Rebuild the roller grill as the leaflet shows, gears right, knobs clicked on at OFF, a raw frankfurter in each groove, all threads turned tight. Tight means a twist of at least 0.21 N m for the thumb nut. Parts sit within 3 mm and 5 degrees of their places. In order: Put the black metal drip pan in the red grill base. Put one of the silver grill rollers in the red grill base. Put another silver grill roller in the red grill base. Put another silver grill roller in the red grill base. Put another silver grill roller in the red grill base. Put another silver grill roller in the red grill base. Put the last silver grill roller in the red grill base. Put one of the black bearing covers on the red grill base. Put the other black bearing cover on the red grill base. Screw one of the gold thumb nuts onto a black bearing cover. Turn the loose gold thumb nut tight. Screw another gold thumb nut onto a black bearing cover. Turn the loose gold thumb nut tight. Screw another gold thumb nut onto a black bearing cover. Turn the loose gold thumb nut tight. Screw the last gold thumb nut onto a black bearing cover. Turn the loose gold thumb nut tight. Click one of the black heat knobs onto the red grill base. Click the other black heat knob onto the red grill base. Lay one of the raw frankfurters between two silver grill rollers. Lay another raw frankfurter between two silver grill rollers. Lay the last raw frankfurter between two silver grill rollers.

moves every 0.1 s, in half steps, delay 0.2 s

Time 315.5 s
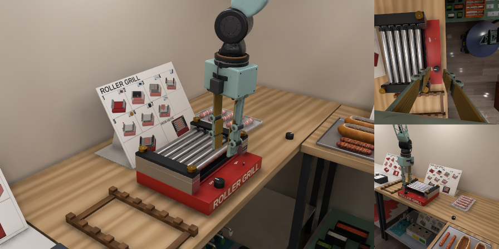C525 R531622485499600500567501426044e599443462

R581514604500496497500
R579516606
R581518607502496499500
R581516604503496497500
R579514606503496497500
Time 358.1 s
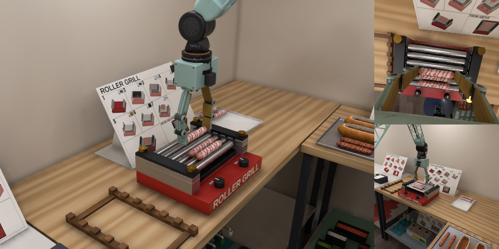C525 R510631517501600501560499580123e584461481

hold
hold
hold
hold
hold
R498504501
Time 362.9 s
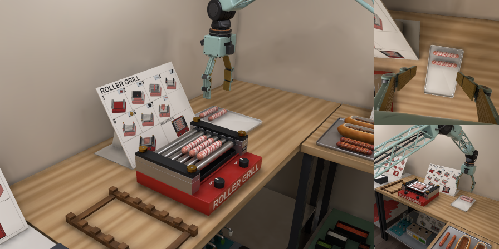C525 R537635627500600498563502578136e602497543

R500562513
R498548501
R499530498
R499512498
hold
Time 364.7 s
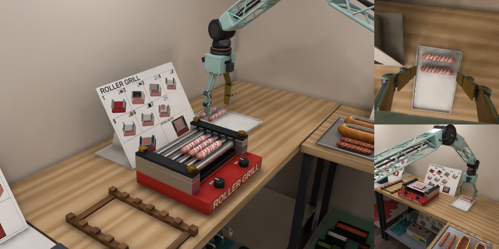C525 R539656634500600500564500577136e600513551

R500520500
R500510500
hold
R500500500
R500498500500500500484
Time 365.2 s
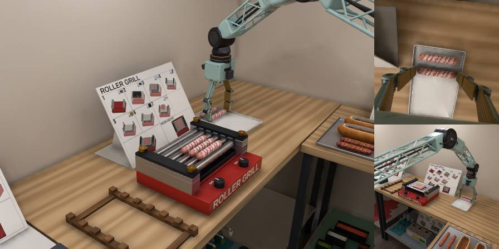C525 R539663634500600500564500577136e599518553

R500500500
hold
hold
hold
hold
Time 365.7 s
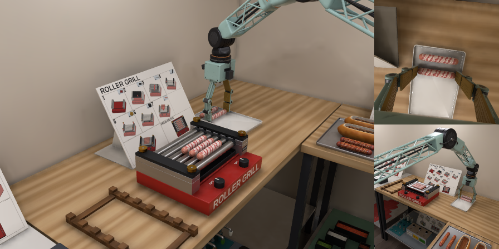C525 R539663634500600500564500577127e599518553

hold
hold
R500488500
R500472500
R500444500
R500424500
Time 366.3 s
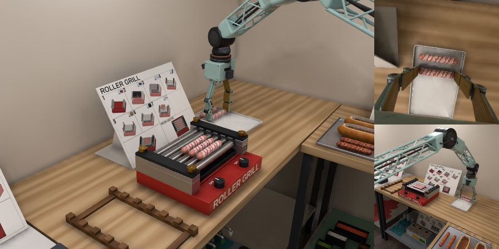C525 R539661634500600500564500577123e599517553

R500402500
R499392496
R494400481
R488418461
R477444430
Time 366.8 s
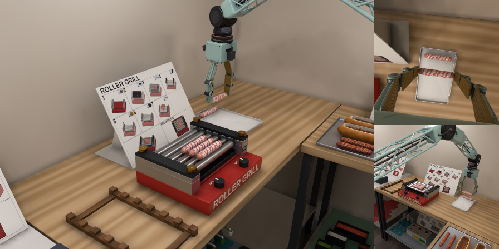C525 R539639633499600501564500577123e602505548

R470464402499498498500
R464480384
R462490375499498498500
R461494371
R462492369496496498500
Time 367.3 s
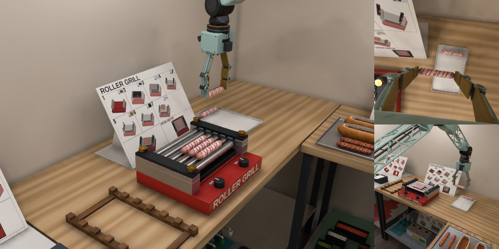C525 R532628611499600501564499577123e601487535

R461490371
R461494371
R461494371496498498500
R461492371
R459492372
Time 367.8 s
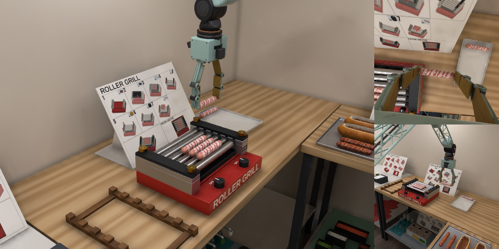C525 R521626577500600502562499578123e595473515

R458494370496498501500
R458494370496496501500
R462494372496496498500
R464502381
R466512395
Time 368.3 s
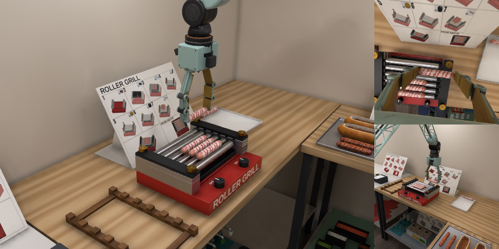C525 R511624544499600502561499580123e589465496

R475524421496498501500
R483532449
R492534475
R496528493
R500514500
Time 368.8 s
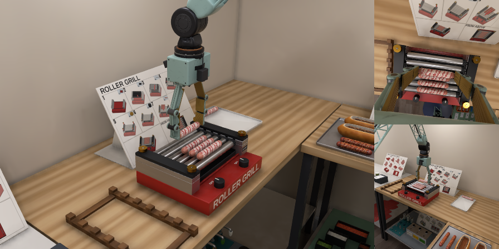C525 R504629523500600501560499580123e582464483

hold
R500500500
hold
hold
hold
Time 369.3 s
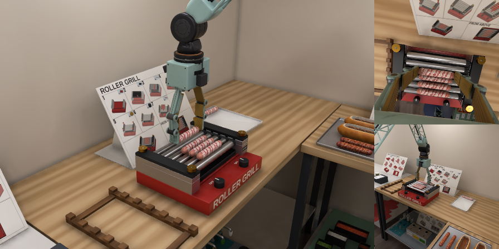C525 R504632522500600500559500580123e581466484

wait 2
R500504500
R500510500
R500520500
R500526500
R500524500
R500518500
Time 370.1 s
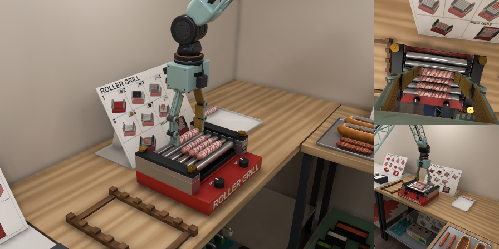C525 R504634522500600500559500580123e580467485

R500508500
R500504500
hold
hold
R500500500500500500513
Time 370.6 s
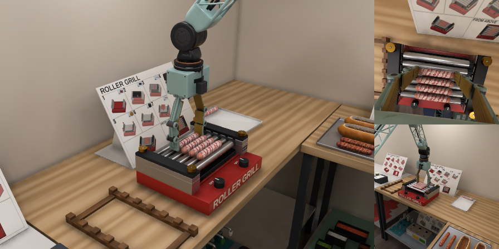C525 R504638522500600500559500580123e578470486

hold
hold
hold
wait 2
R500488500
R498474501
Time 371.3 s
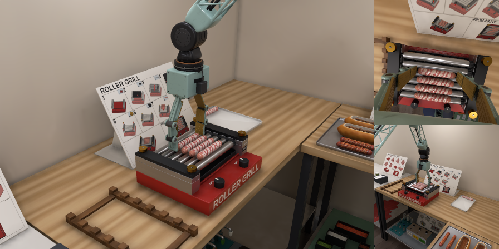C525 R504638522500600500559500580136e578470486

R500456506
R505446515
R508446538
R513452562
R517474591499502498500
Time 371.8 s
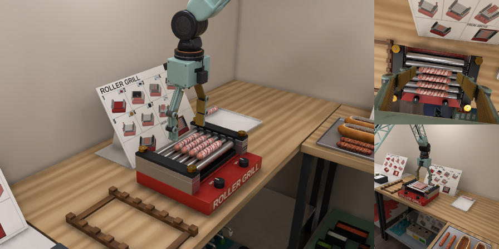C525 R504629524499600500559500580136e582465485

R522490610
R526502623
R527506627502502499500
R527504627503502500500
R527506627503502500500
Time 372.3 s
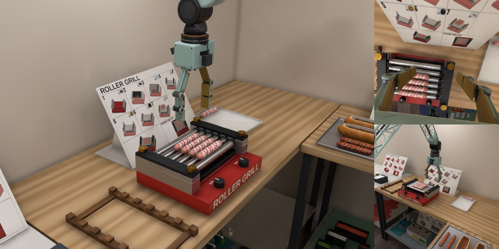C525 R510624550500600499560501580136e587467497

R527506627
R527506627503502500500
R525504625
R525504625506502500500
R525504625506502500500
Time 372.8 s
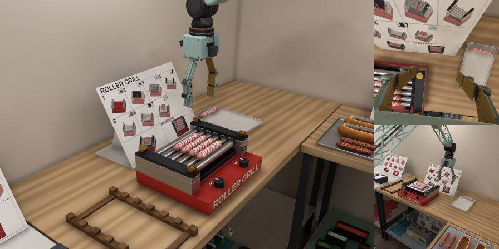C525 R517625583500600498561502579136e591477516

R525506625
R525506628504502502500
R525506625
R526508623504502502500
R523516614
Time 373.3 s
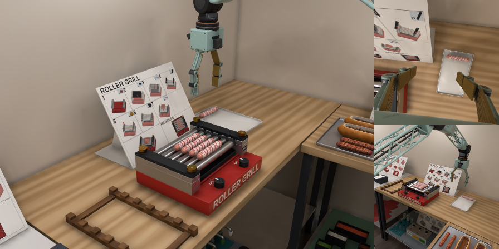C525 R524625615500600498562501578136e595492534

R518532592503502500500
R511546569
R505566540506502500500
R503580519
R501580504
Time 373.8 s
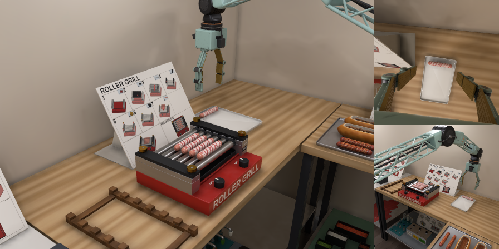C525 R529632639500600498563502577136e598514550

R498568501
R497548500
R497530500
R500512500
hold
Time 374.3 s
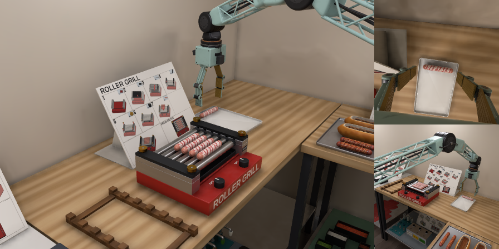C525 R529649641500600499564500577136e596524553

R500500500
hold
hold
hold
hold
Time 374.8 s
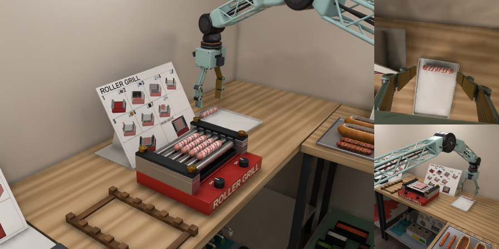C525 R529650640500600500564500577136e596524553

R500498500
hold
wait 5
R500508503
R502518506
R504534507500502500500
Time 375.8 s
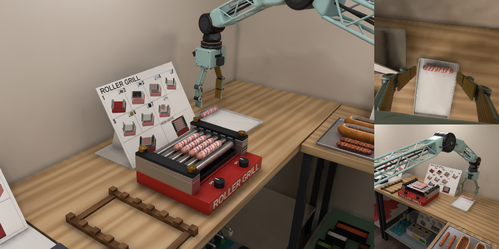C525 R529650640500600500564500577136e596524553

R505542506
R503546503
R501540502
R500528500
R500520500
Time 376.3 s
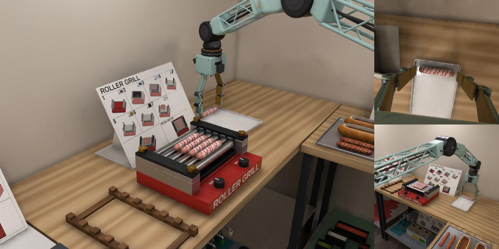C525 R530659642500600500564500577136e596530555

hold
hold
hold
R500500500500500500484
hold
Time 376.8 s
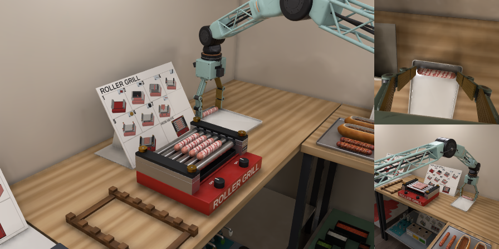C525 R530663642500600500564500577136e595532555

hold
hold
hold
hold
hold
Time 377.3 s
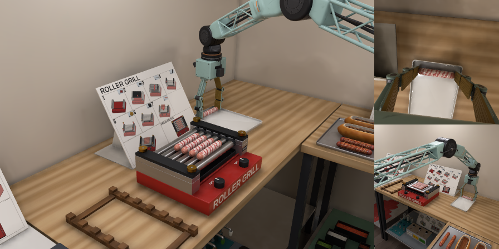C525 R530663642500600500564500577123e595532555

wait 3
R500502500
hold
hold
R502492499
R502478499
R500450500
R498428501
R499408498
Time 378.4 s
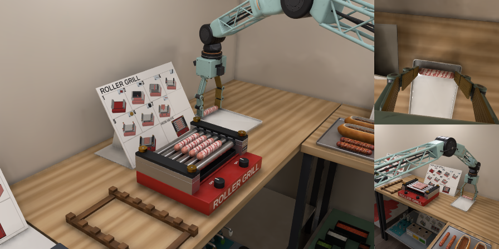C525 R530660642500600500564500577123e596530555

R498400491
R493410477
R488424455
R481448425
R474462401499498498500
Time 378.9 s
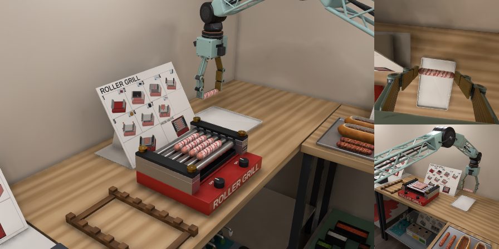C525 R529637639499600501564500577123e598516551

R468476385
R467482381497498497500
R466484377496498498500
R466484377
R466484377496498498500
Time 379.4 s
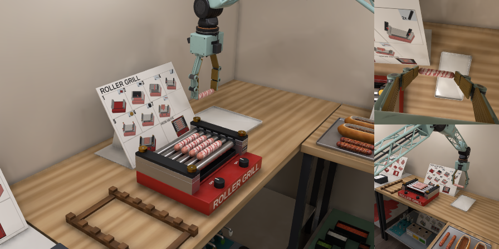C525 R521630612499600502563499577123e595494535

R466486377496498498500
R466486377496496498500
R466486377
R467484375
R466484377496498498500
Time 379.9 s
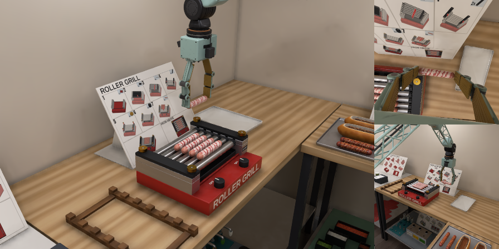C525 R513626580500600502562499579123e590479516

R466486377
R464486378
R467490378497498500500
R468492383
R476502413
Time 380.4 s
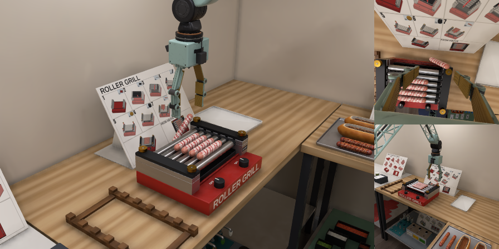C525 R503622548500600502561499579120e585469498

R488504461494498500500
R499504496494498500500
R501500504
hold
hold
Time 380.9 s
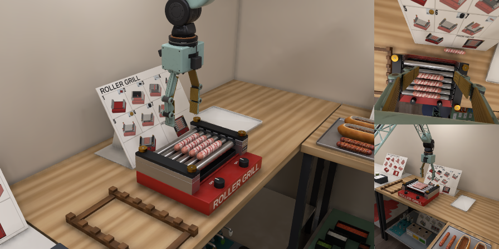C525 R500622534500600501560499580120e582466488

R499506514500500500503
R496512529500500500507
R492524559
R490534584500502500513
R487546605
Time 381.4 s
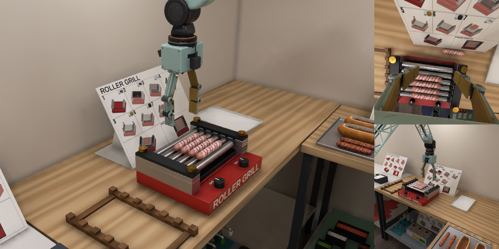C525 R499624538500600500560500580120e582468490

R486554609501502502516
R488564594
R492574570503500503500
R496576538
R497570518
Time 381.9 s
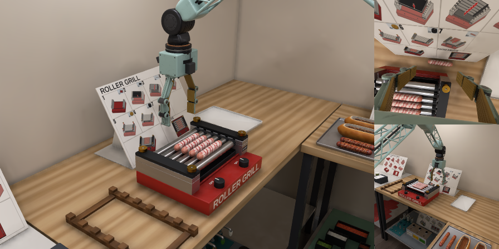C525 R497635561501600499561500579136e577485507

R497554503
R499534498
R500516497
hold
R500500500
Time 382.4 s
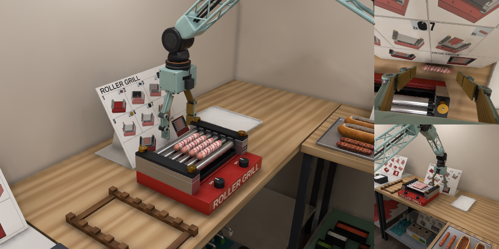C525 R496651566500600500561500580136e573496512

hold
hold
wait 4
R500508500504500505500
R500518500508500512500
R502530499510500515500
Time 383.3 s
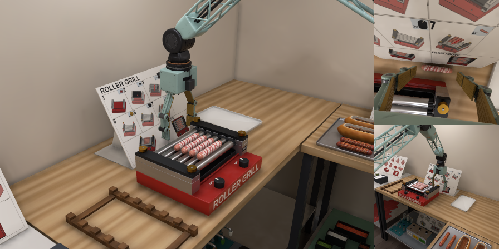C525 R496651566500600500561500580136e573496512

R501538502511500517500
R500544500509500511500
R503540500
R502530499501500502500
R502520499
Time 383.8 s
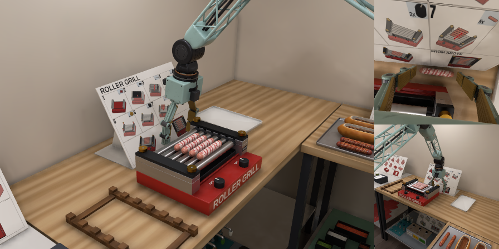C525 R496659566490599508561500580136e574493511

hold
hold
R501500502500500500484
hold
R500500500
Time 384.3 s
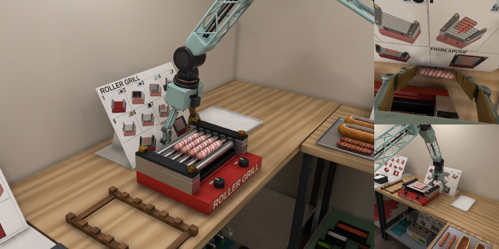C525 R496664566489599508561500580136e573496512

hold
hold
hold
hold
hold
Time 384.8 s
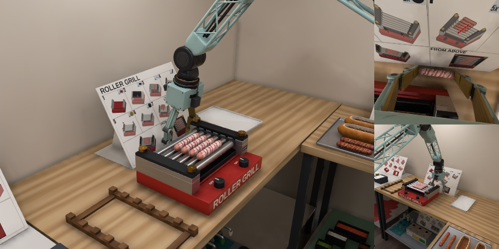C525 R496663566489599508561500580123e573495512

R500488500
R500474500
R500446500
R500424500
R500402500
R500392497
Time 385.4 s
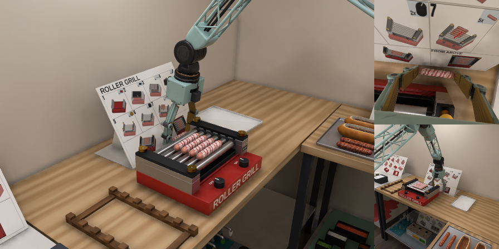C525 R496658566488599509561500580123e575492510

R500398482497500497500
R502408462496500495500
R503428432495500491500
R506444405494500490500
R506460384492498488500
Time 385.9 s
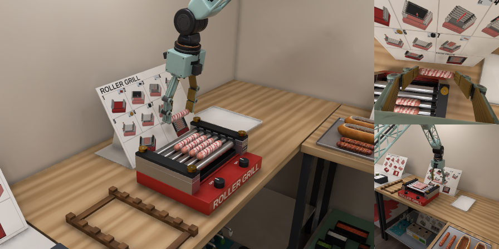C525 R496631561489599508561500580123e583476503

R506470377490498488500
R506488390490500488500
R504510410490500488500
R503532442
R501546467
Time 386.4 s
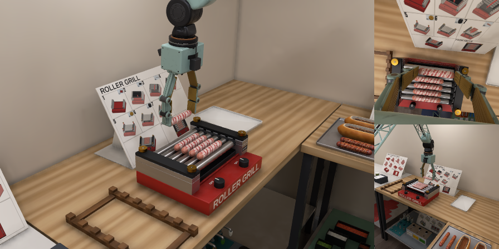C525 R498623533497600503560499580123e583466488

R502544487
R502532496497500500500
hold
R498504501
hold
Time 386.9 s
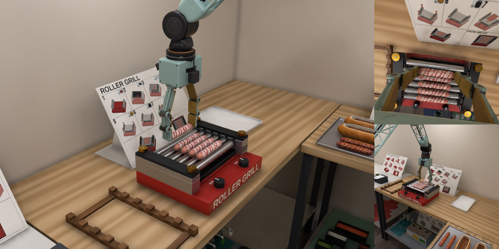C525 R498632527500600500560500580123e578470486

R500500500
hold
hold
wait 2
R500504500
R500512500
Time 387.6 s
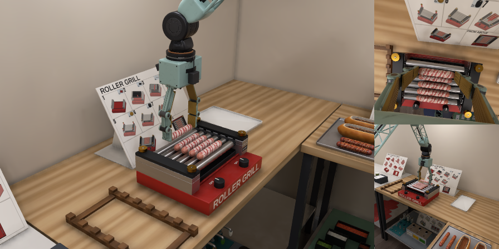C525 R498632527500600500560500580123e578470487

R499522498
R499526498
R500524500
R500518500
R500510500
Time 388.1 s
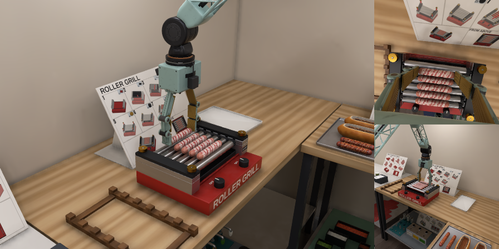C525 R498636527500600500560500580123e576472487

hold
hold
hold
hold
R500500500500500500513
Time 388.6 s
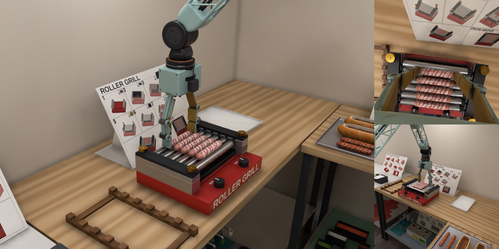C525 R498638527500600500560500580123e575474488

hold
hold
hold
hold
hold
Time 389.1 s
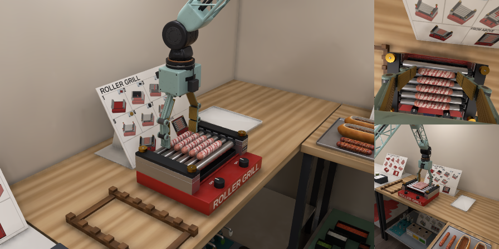C525 R498638527500600500560500580136e575474488

R500490500
R500478500
R502460499
R506444498500500500509
R513426491
R524412482500500500524
R536406472
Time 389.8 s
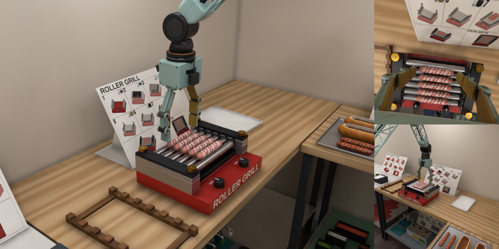C525 R498631526500600500560500580136e579469486

R545408467499500498527
R547418465
R542434469497500497504
R530452477
R520470486
